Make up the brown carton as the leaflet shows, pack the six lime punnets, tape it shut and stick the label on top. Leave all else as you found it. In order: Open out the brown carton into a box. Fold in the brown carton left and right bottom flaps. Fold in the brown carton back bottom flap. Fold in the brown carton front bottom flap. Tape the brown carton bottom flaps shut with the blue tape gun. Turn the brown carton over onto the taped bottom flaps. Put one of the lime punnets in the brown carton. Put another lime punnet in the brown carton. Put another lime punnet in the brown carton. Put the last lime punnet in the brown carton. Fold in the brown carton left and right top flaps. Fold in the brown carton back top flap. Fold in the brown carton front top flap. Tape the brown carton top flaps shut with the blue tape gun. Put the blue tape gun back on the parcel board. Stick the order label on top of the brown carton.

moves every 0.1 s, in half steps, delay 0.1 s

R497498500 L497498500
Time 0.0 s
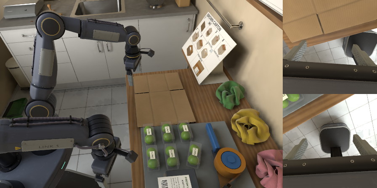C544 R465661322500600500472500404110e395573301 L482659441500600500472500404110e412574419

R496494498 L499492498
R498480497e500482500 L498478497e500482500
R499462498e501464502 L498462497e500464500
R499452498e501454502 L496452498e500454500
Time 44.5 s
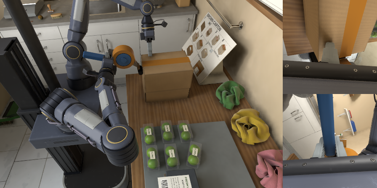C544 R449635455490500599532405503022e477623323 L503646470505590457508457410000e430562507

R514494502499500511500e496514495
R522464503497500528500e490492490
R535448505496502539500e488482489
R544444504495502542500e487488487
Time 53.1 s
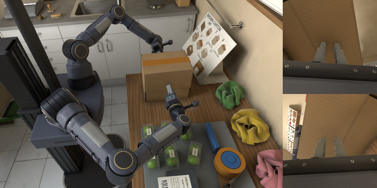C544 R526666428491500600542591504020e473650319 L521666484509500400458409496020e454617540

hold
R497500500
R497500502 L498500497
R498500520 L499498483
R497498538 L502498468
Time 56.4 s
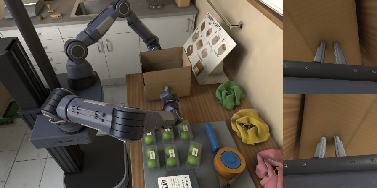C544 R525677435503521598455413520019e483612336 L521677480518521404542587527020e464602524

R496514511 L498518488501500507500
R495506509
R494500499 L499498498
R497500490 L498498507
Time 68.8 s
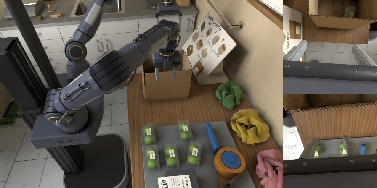C544 R521646413500600500600500507063e472581352 L530628503502593462400500494110e451579516

R552570395
R552568395e510538451
R552570392e511544453
R552570392500502500500e512546457
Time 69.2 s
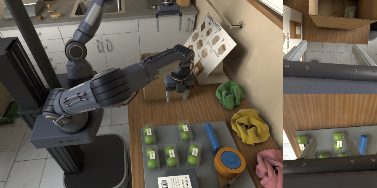C544 R533661391500600500600500507063e473588342 L530628503502593462400500494110e451579516

R546562404
R528540439
R510516474
hold
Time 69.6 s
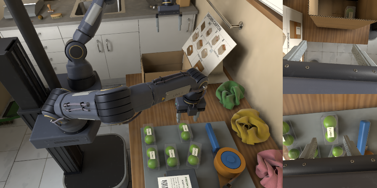C544 R539670378499600501600501507063e475594337 L531628502502593462400500494110e451579516

R498496501
hold
R498504501
R498532501
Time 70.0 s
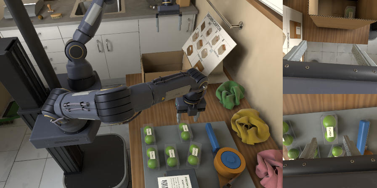C544 R539670378500600500600500506063e475594337 L530628502502593462400500494110e451579516

R497562502
R498570501
R498560501
R498550501
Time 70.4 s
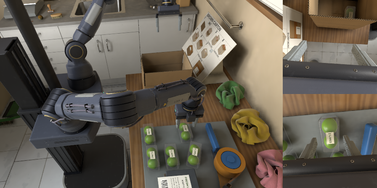C544 R539683379499600500600501507063e478599337 L531628502502593462400500494110e451579516

R497548500e513530497
R497530500
hold
hold
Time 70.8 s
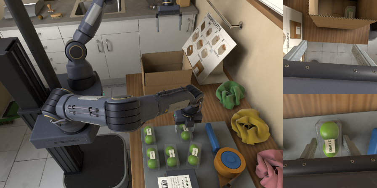C544 R539690379499600500600501506063e479602337 L531628502502593462400500494110e451579516

R497498500499500498483
R499500498
hold
hold
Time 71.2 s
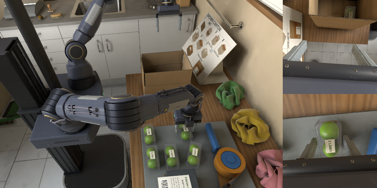C544 R539690379500600500600500506059e479602337 L530628502502593462400500494110e451579516

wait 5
R498500501
hold
hold
R497456502
R498412501
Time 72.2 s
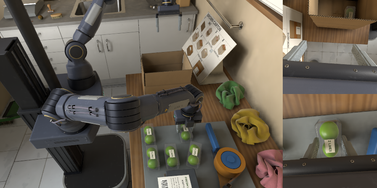C544 R539688379500600500600500506052e479601337 L531628502502593462400500494110e451579516

R498384501
R497388505e481462508
R495394535
R491398566
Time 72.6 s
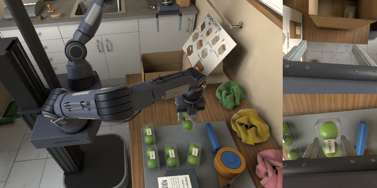C544 R539665381500600500600500506052e474592339 L530628502502593462400500494110e451579516

R489400586500498500500
R489400588
R489404588
R489408588
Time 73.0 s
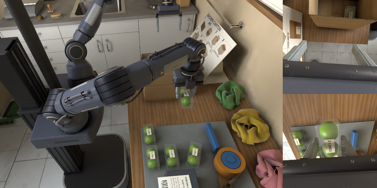C544 R537645399500600500600500507052e475585351 L530628503502593462400500494110e451579516

R489424596
R487442605e525504580
R487470615
R487486622
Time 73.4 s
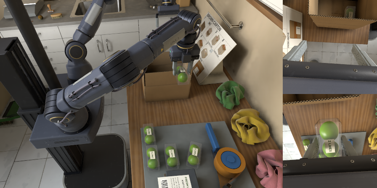C544 R535632421500600500600500507052e479585367 L530628503502593462400500494110e451579516

R484496631500498500500
R484498631
R484500628
R486500621
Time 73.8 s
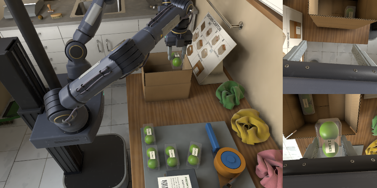C544 R532632448499600500600501508052e481589391 L530628503502593462400500494110e451579516

R490498574
R494498525
hold
hold
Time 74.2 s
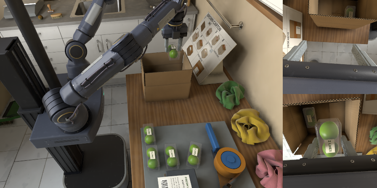C544 R531632458500600500600500508052e480592402 L530628503502593462400500494110e451579516

hold
hold
R505548506500500497500
R512598511501500494500e528534480
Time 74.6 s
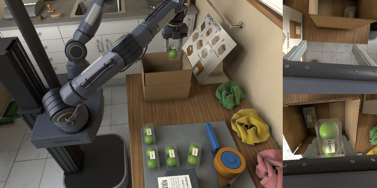C544 R532635459501600500600499508052e481593401 L530628503502593462400500494110e451579516

R514626514501500494500
R514626517502500493500
R514622517502500493500
R512626516501500494500
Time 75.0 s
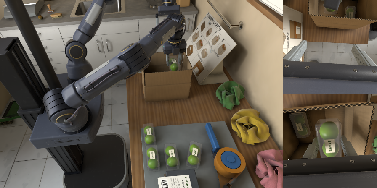C544 R535662463505600500600495508052e486602399 L530628503502593462400500494110e451579516

R514624512
R515616506500500497500
R511592501e515556506
R506566498502500499510
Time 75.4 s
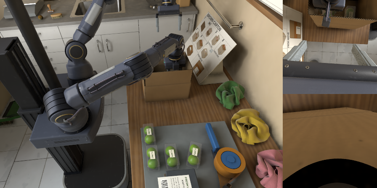C544 R538686465506600500599494508052e490614401 L530628503502593462400500494110e451579516

R503534498502500499508
R500512497
hold
hold
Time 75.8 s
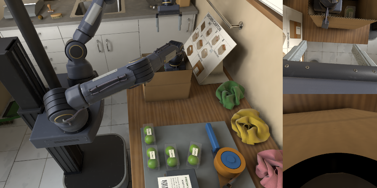C544 R539690465507600500599493508060e490616401 L530628503502593462400500494110e451579516

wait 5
R499498496
hold
hold
hold
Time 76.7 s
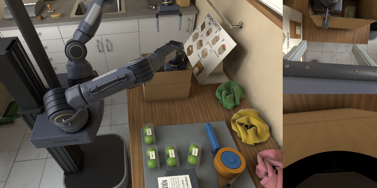C544 R539690464507600500599493508060e490616401 L530628503502593462400500494110e451579516

R490448497
R483398495
R480370491501500502500
R479376483499500506500
